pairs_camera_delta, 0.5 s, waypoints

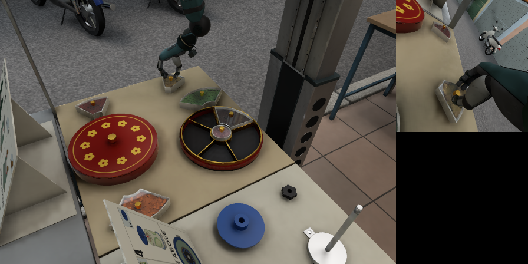R -109 -227 1144, -1 71 70, -98 -14 13, 25, tips 15 27 124, 24 67 125, 6 67 125. Base. Camera 701, 1 -71 -70

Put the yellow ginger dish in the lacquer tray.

position x=+0 y=+7 z=+8 rotation rx=+0.0 ry=-0.1 rz=+0.0 grip=-7 thumb thumb_x=+0 thumb_y=+3 thumb_z=+0 index index_x=+0 index_y=-4 index_z=+0 middle middle_x=+0 middle_y=-4 middle_z=+0
